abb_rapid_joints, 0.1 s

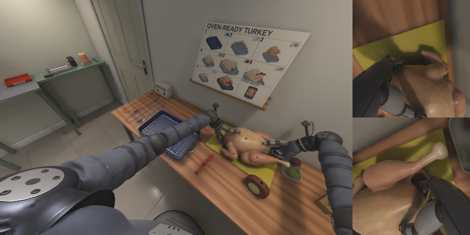R joints 45 32 -18 50 69 -96 75, 604 -298 966, -9 94 -34, 13 -32 -94, 48, tips 15 12 124, 23 75 125, 8 75 125, -10 40 60, -21 40 55. L joints 50 -3 -49 51 59 -60 120, 637 -140 955, 9 -96 -28, -17 -29 94, 96, tips 16 2 124, 21 -121 114, 4 -124 112, -12 -121 111, -28 -118 92. Torso joints 820. Base. Camera 128 28 1533, 65 25 -72, 35 -94 0
T_ROB_R: MoveAbsJ [45.3,31.9,-18.1,49.6,68.7,-95.7,75.5], vmax, fine, tool0;
T_ROB_R: g_MoveTo 48.1;
T_ROB_R: Set_thumb [14.5,12.0,124.4];
T_ROB_R: Set_index [22.9,74.9,124.6];
T_ROB_R: Set_middle [7.8,75.4,125.4];
T_ROB_R: Set_ring [-9.7,40.0,60.0];
T_ROB_R: Set_little [-20.7,39.9,54.6];
T_ROB_L: MoveAbsJ [50.4,-2.5,-48.7,50.7,58.5,-60.2,119.5], vmax, fine, tool0;
T_ROB_L: g_MoveTo 96.0;
T_ROB_L: Set_thumb [15.6,2.1,123.7];
T_ROB_L: Set_index [20.9,-120.7,113.6];
T_ROB_L: Set_middle [3.6,-124.2,111.7];
T_ROB_L: Set_ring [-12.4,-121.3,111.4];
T_ROB_L: Set_little [-28.3,-117.5,91.9];
Set_torso [819.7];
Set_base [0.0,0.0,0.0];

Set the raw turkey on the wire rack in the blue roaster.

T_ROB_R: MoveAbsJ [44.8,32.0,-18.2,50.9,68.5,-95.6,76.2], vmax, fine, tool0;
T_ROB_R: g_MoveTo 32.7;
T_ROB_R: Set_thumb [17.8,51.2,114.1];
T_ROB_R: Set_index [22.6,63.0,122.7];
T_ROB_R: Set_middle [6.0,53.7,118.2];
T_ROB_R: Set_ring [-9.7,41.1,57.3];
T_ROB_R: Set_little [-20.8,39.9,53.2];
T_ROB_L: MoveAbsJ [50.4,-2.5,-48.8,51.4,58.4,-60.3,120.0], vmax, fine, tool0;
T_ROB_L: g_MoveTo 93.4;
T_ROB_L: Set_thumb [16.6,-11.1,125.4];
T_ROB_L: Set_index [20.0,-105.9,119.4];
T_ROB_L: Set_middle [3.6,-116.8,114.7];
T_ROB_L: Set_ring [-12.4,-119.5,112.2];
T_ROB_L: Set_little [-28.3,-116.4,93.0];
Set_base [0.1,0.0,0.0];
